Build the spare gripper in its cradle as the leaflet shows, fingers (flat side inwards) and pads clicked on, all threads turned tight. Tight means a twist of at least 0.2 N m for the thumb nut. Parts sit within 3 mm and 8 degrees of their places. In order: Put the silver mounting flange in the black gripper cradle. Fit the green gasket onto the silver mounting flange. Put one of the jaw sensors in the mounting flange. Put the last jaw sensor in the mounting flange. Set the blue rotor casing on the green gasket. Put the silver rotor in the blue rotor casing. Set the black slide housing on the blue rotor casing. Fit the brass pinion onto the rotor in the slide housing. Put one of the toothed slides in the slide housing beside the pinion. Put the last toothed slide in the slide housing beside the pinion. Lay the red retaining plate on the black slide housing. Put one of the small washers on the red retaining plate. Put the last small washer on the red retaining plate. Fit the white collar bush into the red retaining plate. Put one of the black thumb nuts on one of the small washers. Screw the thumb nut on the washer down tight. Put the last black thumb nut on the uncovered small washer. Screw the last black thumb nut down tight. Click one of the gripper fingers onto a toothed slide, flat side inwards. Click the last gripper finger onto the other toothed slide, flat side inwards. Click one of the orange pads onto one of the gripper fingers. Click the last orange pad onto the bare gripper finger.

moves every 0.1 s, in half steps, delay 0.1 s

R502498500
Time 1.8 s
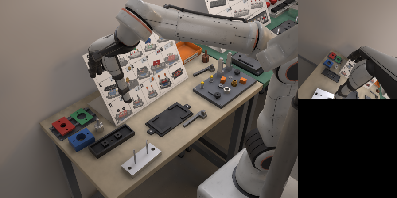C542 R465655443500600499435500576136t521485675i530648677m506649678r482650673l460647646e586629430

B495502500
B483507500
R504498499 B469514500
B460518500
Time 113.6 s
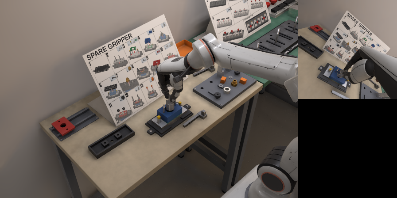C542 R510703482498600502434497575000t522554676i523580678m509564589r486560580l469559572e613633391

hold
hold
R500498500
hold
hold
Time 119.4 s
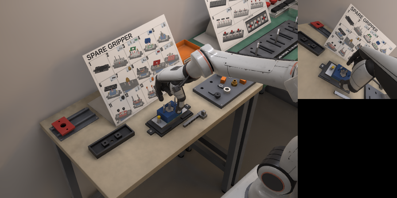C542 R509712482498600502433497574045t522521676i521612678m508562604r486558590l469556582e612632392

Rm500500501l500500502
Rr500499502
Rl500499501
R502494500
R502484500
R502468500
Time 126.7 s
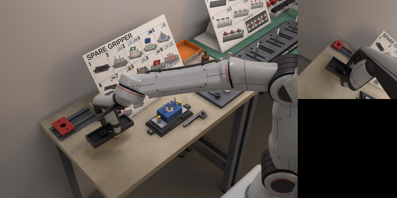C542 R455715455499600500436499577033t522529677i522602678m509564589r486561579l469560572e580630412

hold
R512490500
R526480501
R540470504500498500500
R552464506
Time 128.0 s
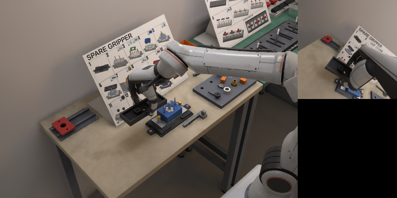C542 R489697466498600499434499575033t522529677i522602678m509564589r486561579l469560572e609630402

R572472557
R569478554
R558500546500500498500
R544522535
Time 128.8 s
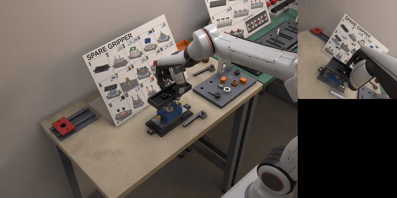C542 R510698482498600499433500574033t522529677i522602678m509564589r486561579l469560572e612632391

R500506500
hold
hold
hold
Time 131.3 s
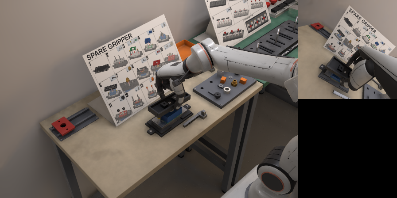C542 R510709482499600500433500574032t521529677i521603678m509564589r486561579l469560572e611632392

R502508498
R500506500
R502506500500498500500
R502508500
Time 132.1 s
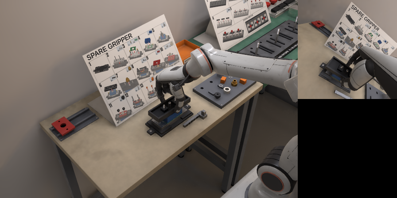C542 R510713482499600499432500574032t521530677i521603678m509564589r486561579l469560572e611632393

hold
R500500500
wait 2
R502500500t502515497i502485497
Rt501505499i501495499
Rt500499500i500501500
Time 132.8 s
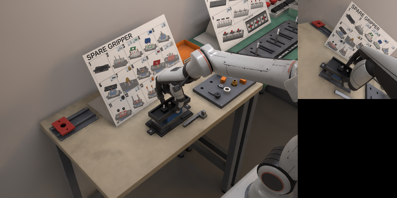C542 R510714482499600500432499574034t521529676i522603678m509564589r486561579l469560572e610632393

Rt500499500i500501500
Rt500498500i500502500
Rt500498500i500502500
Rt500494500i500505500m500499503r500499502l500499502
Ri500506500m500499508l500500504
Ri500504500m500499508r500497508l500498505
Rm500500509r500498505l501497508
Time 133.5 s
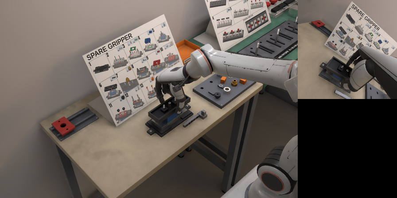C542 R510714482499600500432500574042t521523677i522609678m509563592r486560581l469559574e610632393

Rm500500508r500496506l501498505
Rm500499507r500497505l500500504
Rr500498504l501500502
R500496500m500499502r500500503l501500502
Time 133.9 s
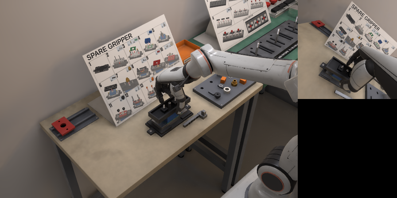C542 R510714482499600499432500574044t521521677i522611678m509563602r486556588l469557581e610632393

R500492500m500500501r500501502
R502484500r500501502l500499502
R502476500
R502472500r500501502
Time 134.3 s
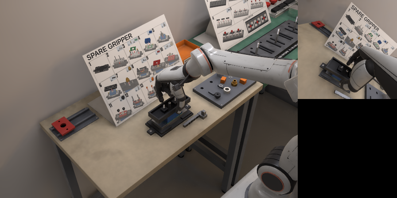C542 R510712482499600499432500574043t521521677i522611678m509562605r486556592l470557583e611632393

R502474500
R500484500l501500500
hold
hold
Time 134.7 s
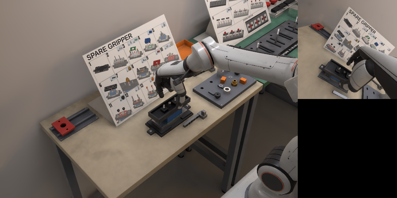C542 R510707482499600500432499574043t521521677i522611678m509562605r486557594l470556585e611632392

hold
hold
R502498500
R502492500t500506500i500494500
R502478500t500512500i500489500
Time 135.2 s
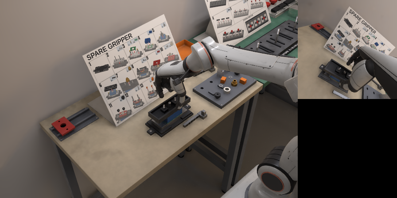C542 R510707482499600499432500574043t521521677i522611678m509562605r486557594l470556585e611632392

R504460501t500513500i500488500
R505442503500502500500t500511500i500488500
R524442515500506500500t500510500i500488500
R552456535500510500500t500510500i500488500
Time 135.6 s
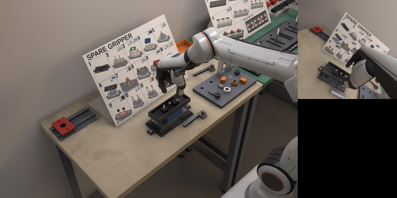C542 R511698483498600500433499574022t521536677i522596678m509562605r486557594l470556585e612632391

R574480547498514500500t500509500i500494500
R585502556498518500500t500504500i500496500
R588516558500520498500t500503500
R590520559500520498500t500502499i500494499r500500499
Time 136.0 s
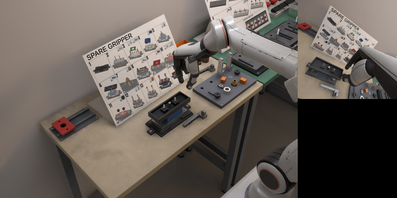C542 R527695493498600499442499581008t521545677i522588678m509562605r486557594l470556585e610633386

R591520557500520498500t500501500i500499500r499500500
R590520559502520498500i500501500
R588522558503520496500
R588522558501520496500
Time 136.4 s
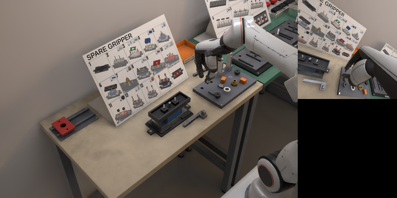C542 R546699506497600500455499589006t521546677i522586678m509562605r486557594l470556584e604633383

R589522556501520496500
R591520557501520496500
R587522556502518498500
R585522556502518498500
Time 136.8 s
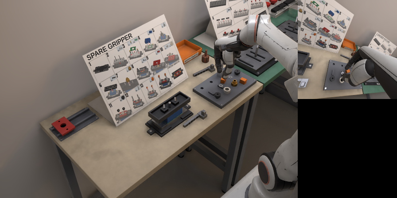C542 R565703518498600499468500595007t521546677i522586678m509562605r486557594l470556584e597631387

R572528547501516496500
R556540536501514496500
R536548523
R516546511502504498500
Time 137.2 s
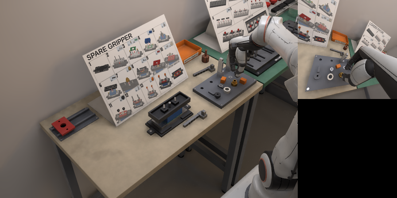C542 R578709527498600499478500597007t521546677i522586678m509562605r486557594l470556584e594630395

R505538503
R502528498
R500516500
hold
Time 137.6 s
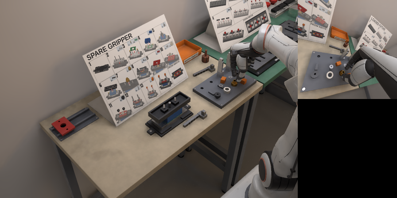C542 R581718528498600500479500598007t521546677i522586678m509562605r486557594l470556584e593629397

hold
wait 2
R500500498
R498500498
R498500500
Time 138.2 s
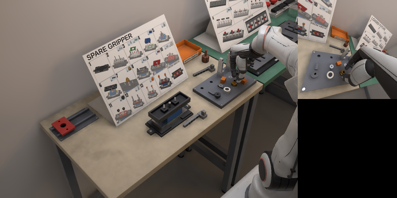C542 R581718528498600500479500598007t521546677i522586678m509562605r486557594l470556584e594629397

hold
hold
hold
R498504500
R498510502502500498500
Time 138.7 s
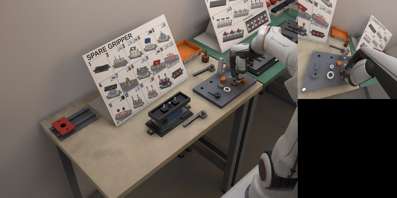C542 R580718528498600500479500598007t521546677i522586678m509562605r486557594l470556584e594629397

R498516502
R498516502
R500514500
R500512500
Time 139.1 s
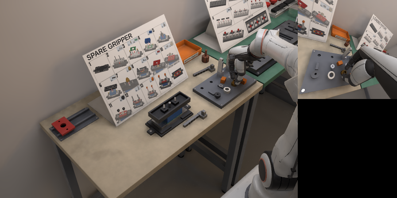C542 R580722529499600501479499598007t521546677i522586678m509562605r486557594l470556584e594629398

R500508500
R500504500
hold
hold
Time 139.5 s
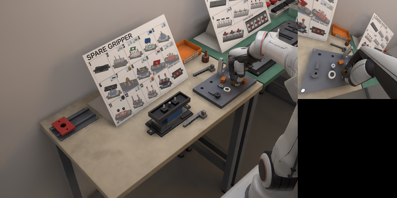C542 R580723529499600501479499598007t521546677i522586678m509562605r486557594l470556584e594629399

hold
Rt500505500i500495500
hold
Rt500505500i501494500
Rt500503499i500497499
Rt500506498i501494498m500500498r500501498l500500498
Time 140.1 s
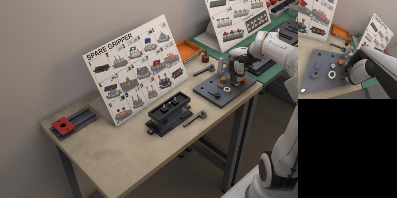C542 R580723529499600501479499598002t521549677i522583679m509562605r486557594l470556584e594629399

Rt501507498m500499495r500500496l500500496
Rt500509498i501492498r500500496
Rt501509498m500500495r500500496l501501496
Rt501510497i502490497m500500495r500500496l501501496
Rt501511497r500501496
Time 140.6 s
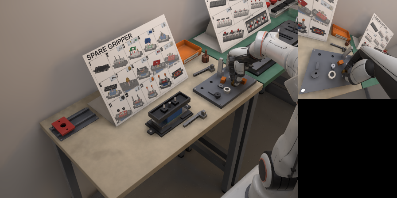C542 R580723529499600501479499598001t521550677i522582679m509562599r486557589l470557580e594629399

Rm500500496r500501496l501501497
R500496500i501490497m500500496r500501496l500501497
R500490500
R500480500m500500496r500501496l500501497
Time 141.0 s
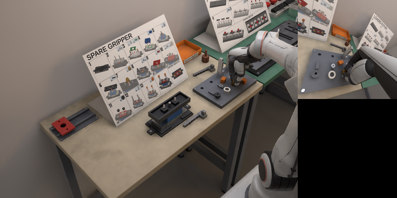C542 R580723529499600501479499598001t521550677i523582678m509562594r486558584l469558575e594629399

R500470498
R500464498m500501497r500502498l500501498
R500458500
R502458500m500502498r499502499
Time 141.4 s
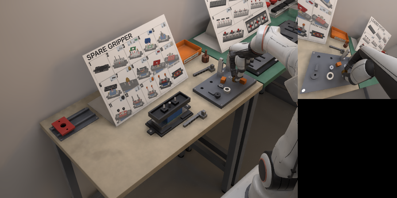C542 R580716529499600501479499598001t521550677i522582678m509563591r486559581l469559573e594629397

R500464500
R500476500
R500488500
hold
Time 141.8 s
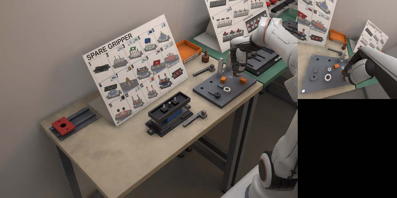C542 R580710529499600501479499598002t521550677i522582678m509564589r485560580l469559573e594630395

hold
hold
R489496492500502500500
R475492483500504500500
R460488474500504498500
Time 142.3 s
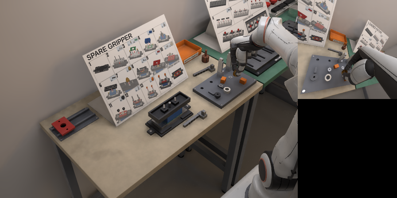C542 R580710529499600501480499598002t521550677i522582678m509564589r485560580l469559573e594630395

R448484465500504500500
R431480456500506500500
R421476448500508500500
R415474444498508500500
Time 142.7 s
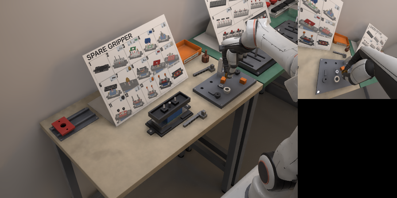C542 R568706521499600502484498599002t521550677i522582678m509564589r485560580l469559573e597631388

R413474444498508502500
R413476444498508502500
R411476444498508502500
R411476444498508502500
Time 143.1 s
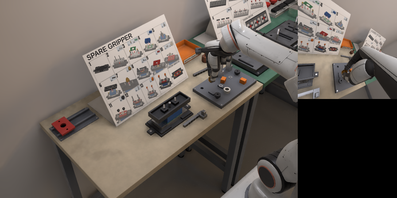C542 R552701510500600502490498600002t521550677i522582678m509564589r485560580l469559573e607633385

R409476443498508502500
R411478444496508501500
R413478444496508501500
R415478444496508501500
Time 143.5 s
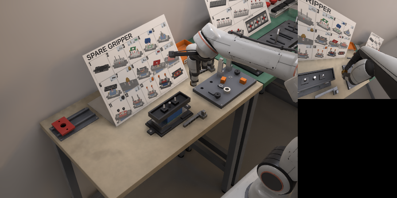C542 R530695496499600502498498600002t521550677i522582678m509564589r485560580l469559573e612632392

R421484448496508501500
R431504456496506501500
R447524467496504501500
R471538482
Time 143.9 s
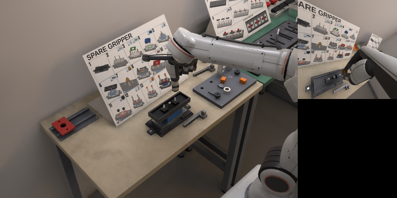C542 R513693485499600502505498600002t521550677i522582678m509564589r485560580l469559573e607630401

R489542492
R498534498
R500520500
R502510500500500500500
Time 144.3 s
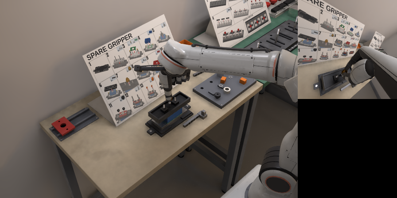C542 R509701483499600501506499600002t521550677i522582678m509564589r485560580l469559573e605629403

hold
hold
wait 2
R504502499500500502500
R506504499
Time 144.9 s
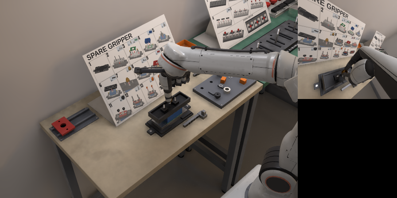C542 R509702483499600501506499600002t521550677i522582678m509564589r485560580l469559573e604629403

R508504500500500502500
R506504499
R502504498
R500504500t502511497r500501499
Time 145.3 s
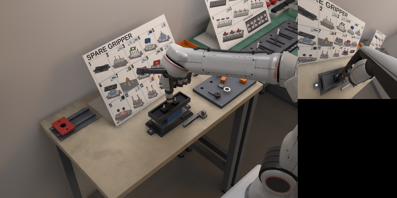C542 R510703482498600501506500600002t521550677i522582678m509564589r485560580l469559573e606630402

R502504500
R502506500
R502506500
R500506500
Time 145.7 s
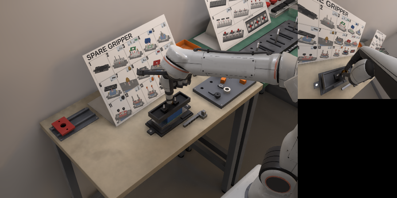C542 R510704482498600501506499600002t522550677i522582678m509564589r486561580l469559572e606630402

R502506500
R502506500
R502508500
R502508500
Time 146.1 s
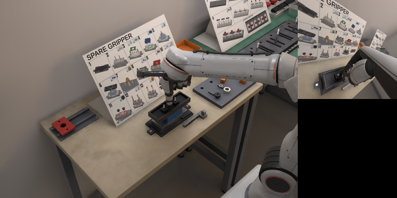C542 R510706482498600501506499600002t522550677i522582678m509564589r486561580l469559572e606630403

R500508500
R500506500
R502508500
R502506500
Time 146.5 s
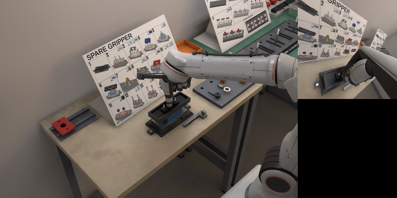C542 R510708482498600501506499600002t522550677i522582678m509564589r486561580l469559572e605630403

R502504500
R502504500
R502504500
hold
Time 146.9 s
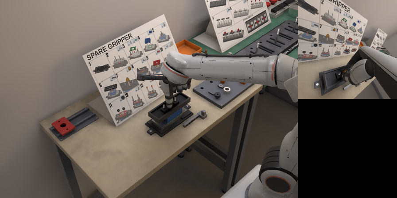C542 R510709482498600501506499600002t522550677i522582678m509564589r486561580l469559572e605630403

hold
hold
R502500500
hold
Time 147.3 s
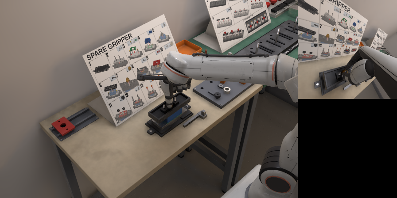C542 R510709482497600500506500600001t522550677i522582679m509564589r486561580l469559572e605630403

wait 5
Rt500510497
Rt500507498i501492498
Rt500502499i500498499
Rt500499500i500501500
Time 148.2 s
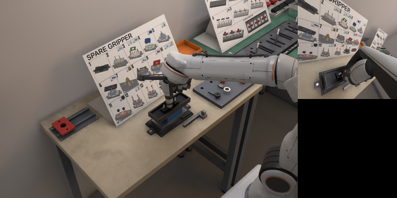C542 R510709482498600501506500600001t522550677i522582679m509564589r486561580l469559572e605630403

Rt500499500i500501500
Rt500498500i500502500r501500500l499500500
Rt500497500i500502500
Rt500496500i499503500
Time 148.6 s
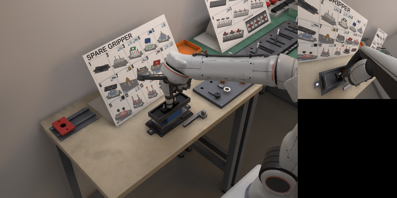C542 R510709482498600501506500600004t523548677i522584679m510564589r486561580l468559572e605630403

Rt500498500i499503500m500499502r499499502l501500502
Ri499503500
Ri500503500l501499501
Ri500501500m500499506r500499503l501499502
